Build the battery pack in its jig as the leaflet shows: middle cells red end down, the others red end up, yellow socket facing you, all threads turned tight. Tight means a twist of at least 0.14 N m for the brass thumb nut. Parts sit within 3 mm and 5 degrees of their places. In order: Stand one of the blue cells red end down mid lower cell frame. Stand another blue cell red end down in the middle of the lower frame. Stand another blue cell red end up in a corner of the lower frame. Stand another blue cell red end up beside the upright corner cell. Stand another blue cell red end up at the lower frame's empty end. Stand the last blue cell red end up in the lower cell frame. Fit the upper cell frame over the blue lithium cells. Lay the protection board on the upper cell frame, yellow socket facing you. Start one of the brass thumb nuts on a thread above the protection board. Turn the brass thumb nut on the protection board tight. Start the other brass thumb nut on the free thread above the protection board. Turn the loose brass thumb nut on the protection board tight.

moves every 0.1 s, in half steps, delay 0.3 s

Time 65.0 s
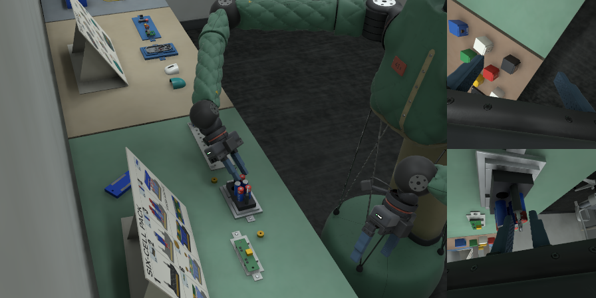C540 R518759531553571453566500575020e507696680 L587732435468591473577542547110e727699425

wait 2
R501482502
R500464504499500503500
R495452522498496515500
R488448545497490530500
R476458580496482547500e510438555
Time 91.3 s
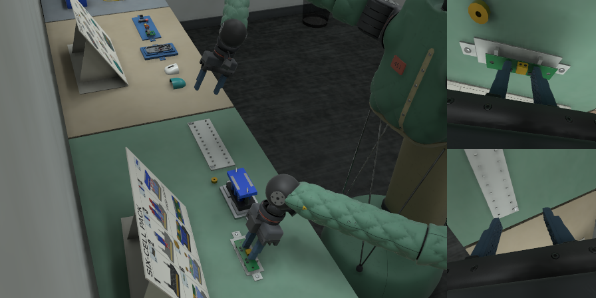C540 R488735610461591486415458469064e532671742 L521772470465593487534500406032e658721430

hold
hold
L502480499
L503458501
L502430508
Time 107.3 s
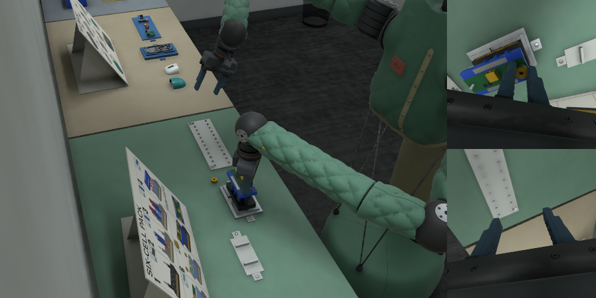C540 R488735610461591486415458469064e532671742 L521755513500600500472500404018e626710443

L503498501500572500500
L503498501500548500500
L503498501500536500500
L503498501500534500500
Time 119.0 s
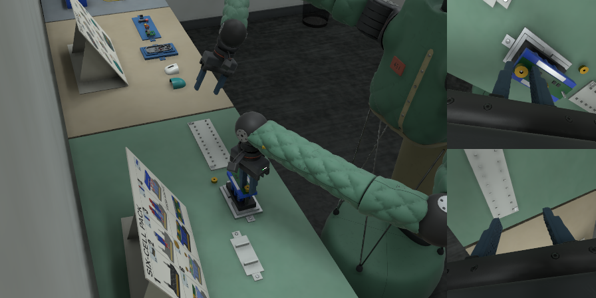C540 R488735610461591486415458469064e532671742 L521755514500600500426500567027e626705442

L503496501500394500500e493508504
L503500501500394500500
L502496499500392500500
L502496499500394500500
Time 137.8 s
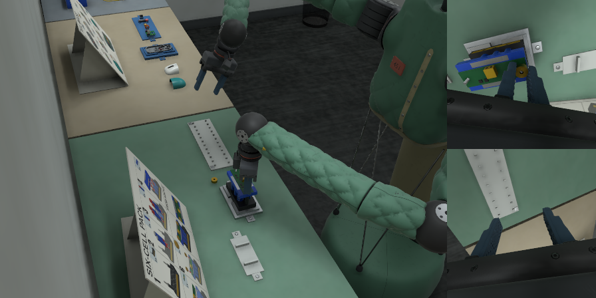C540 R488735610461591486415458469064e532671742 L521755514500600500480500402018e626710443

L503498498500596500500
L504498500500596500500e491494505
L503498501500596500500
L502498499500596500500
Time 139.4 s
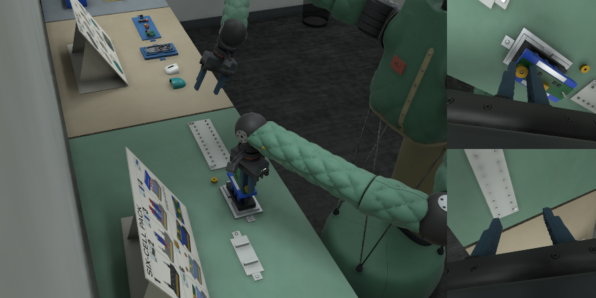C540 R488735610461591486415458469064e532670742 L521755513500600500437500578018e626704442

L503498501500516500500
L503498501500498500500
hold
hold
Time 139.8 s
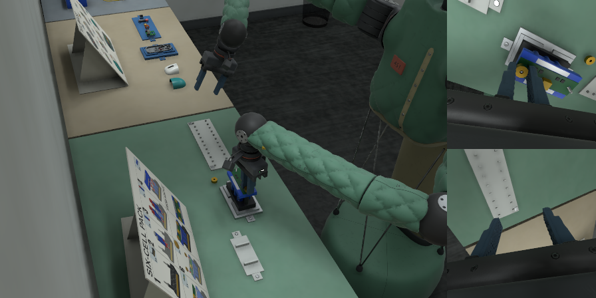C540 R488735610461591486415458469064e532670742 L521755513500600500447500585018e626704442

hold
hold
L502498499500500500512
hold
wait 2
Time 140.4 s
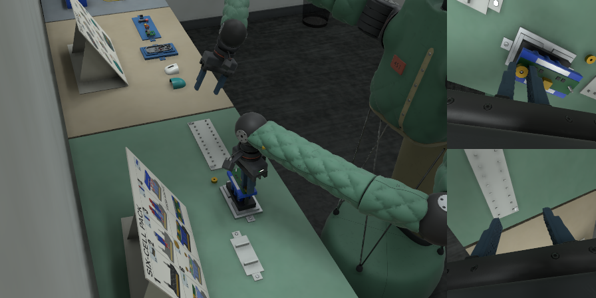C540 R488735610461591486415458469064e532670742 L521755514500600499448500585018e625704442

hold
hold
R505496485506490499472 L503482498
R507498465511478495500 L507466496
R511502437516466492500 L518450480496500505500
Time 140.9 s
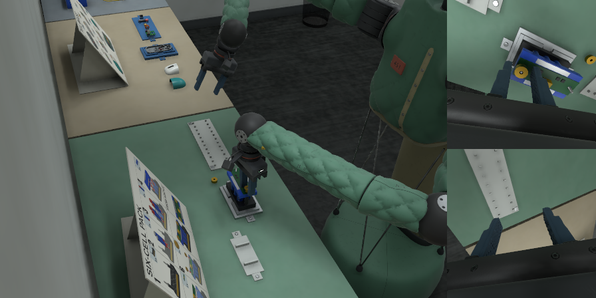C540 R488735610461591486415458469064e532670742 L521756514500600499448501585030e625704442

R515508413522458489500e445474395 L534442460494500509500
R518514391523450488500e440474370 L556446435491500512500
R520524375522444486500e439484354 L575458415489500513500
R523534373519444486500e446498350 L581466406489500513500
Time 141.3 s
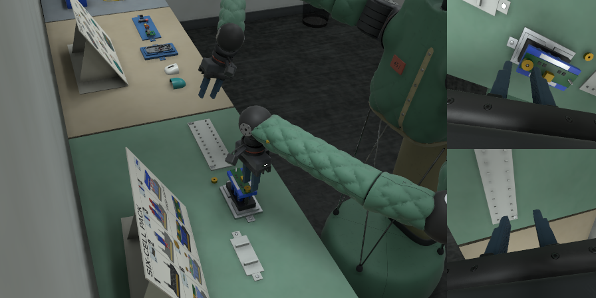C540 R489736600468594488421466449036e527668733 L523748510498600497448501585030e627701441

R521542377517446485500e453512350 L578470408488500512500
R518550384514448484500e461526355 L579476410488500512500
R517558386512448486500e468536355 L579480407488500512500
R517566401509450485500e476548372 L581484406488500512500
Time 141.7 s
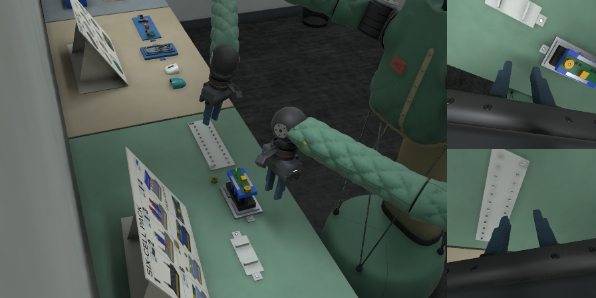C540 R493742577480598493443483420036e515663705 L537740494489599491448502585030e648696430

R513566422508454486500e484552393 L579486410489500513500
R509564453504466491500 L574490417490500511500
R505560474500480493500 L568492423490500511500
R500540493500492496500 L552494440490500511500
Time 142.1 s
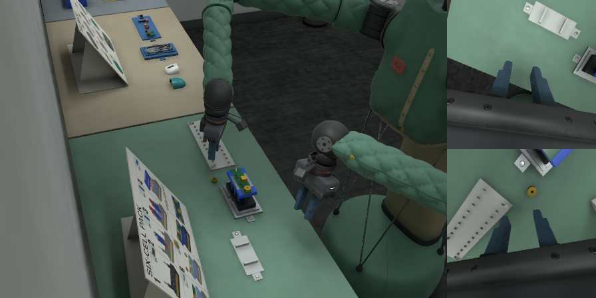C540 R496755551494600498477497403036e508669676 L554736473479596482448504585030e676693423

R500524500 L544496452492498510500
R499508503 L530496468494500506500
L516496481495500503500
L506498494
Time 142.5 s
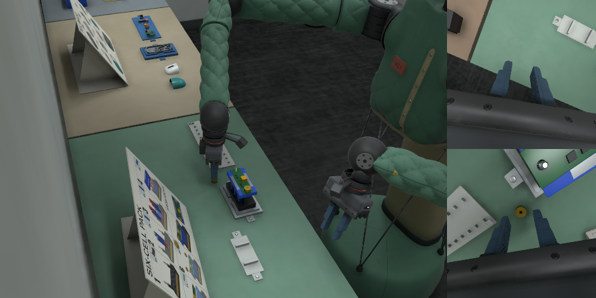C540 R497768544501600500495500400036e506677666 L569735455470592475447506585030e700694421

L503498501
hold
hold
hold
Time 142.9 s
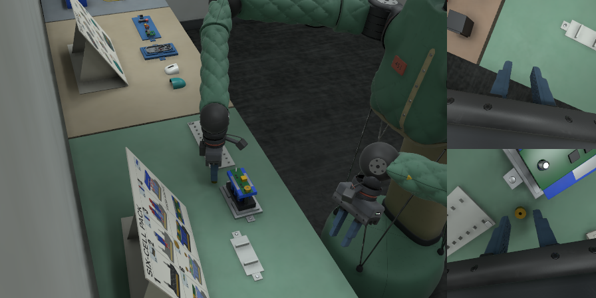C540 R497769543501600500495500400036e506678665 L572735450468591472447507584030e708694421

hold
R500498504 L500496504
R499498505 L499496505
L499496505
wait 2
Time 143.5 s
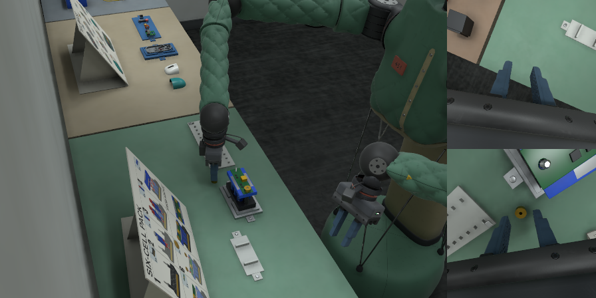C540 R497769544501600500495500400036e506678666 L572735451468591472447507584030e708694421

R502508503
R502518503
R502524503499500503500
R501522502
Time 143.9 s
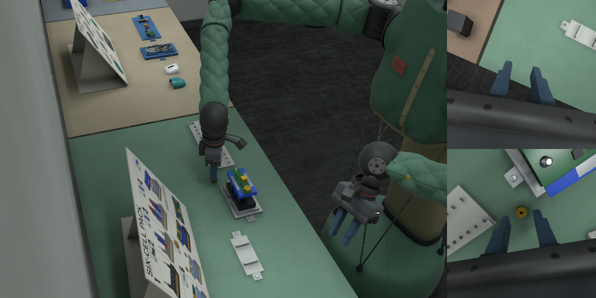C540 R497769544501600500495500400036e506678666 L572735451468591472447507584030e708694421

R503516501
R501510502
hold
hold
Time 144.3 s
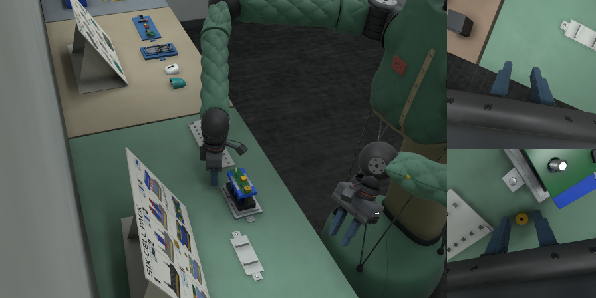C540 R497775544500600500495500400036e506681665 L572735451468591472447507584030e707694421

hold
R501498502500500500464
hold
hold
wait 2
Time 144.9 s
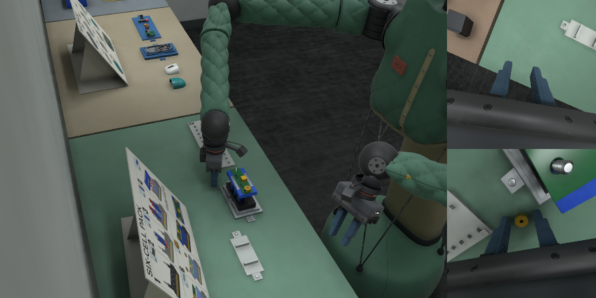C540 R497776544500600500495500400036e506682665 L572735451468591472447507584030e708694421

hold
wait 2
R502480503
R502456503e501484495
R503426501500496500500e503468493
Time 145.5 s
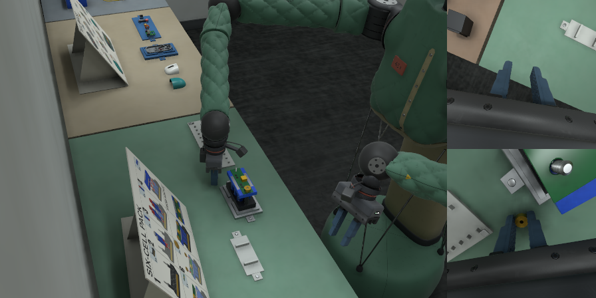C540 R497776544500600500495500400019e506682665 L572735451468591472447507584030e707694421

R506402499500488500500e505458497 Le489496502
R514380496500474500500e506452494
R524372490499460498500e506452491
R538404482502442499500
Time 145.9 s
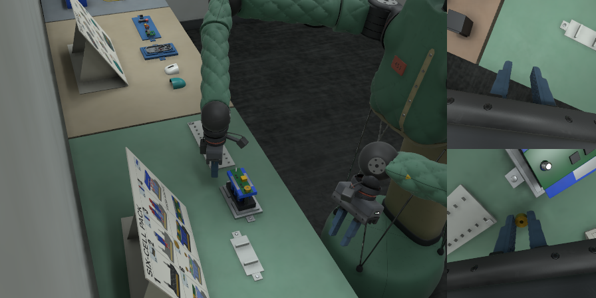C540 R498765544500600500497500400019e506677666 L572735451468591472447507584030e708694421

R550436474502428499500
R553478475500430500500
R546502476500434500500e499514463
R535522484500444500500e498520466
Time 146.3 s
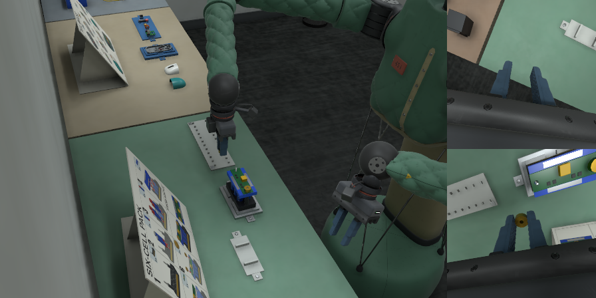C540 R504742540500600500534500406019e508665666 L572735451468591472447507584030e708692421

R524528490499458498500e497522476
R512524497499478498500e496526482
R505518501500492500500e497522483
hold
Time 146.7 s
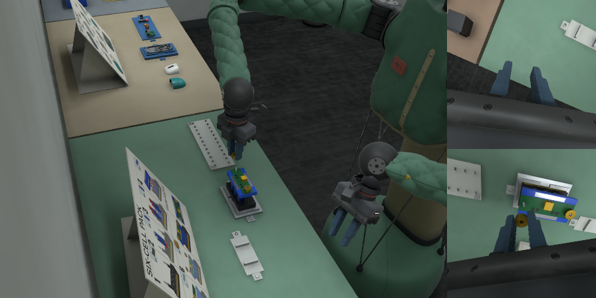C540 R513744535500600500572500431019e508666661 L572735451468591472447507584030e707693421

hold
hold
R499500503
R499506503
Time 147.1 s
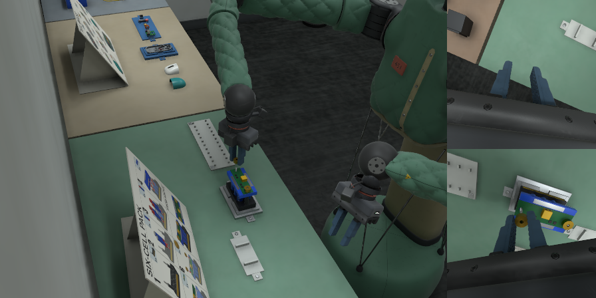C540 R514747535500600500577500436019e507669660 L572735451468591472447507584030e707693421

R500508504
R500508504
R499506503
R501506502
R502508503
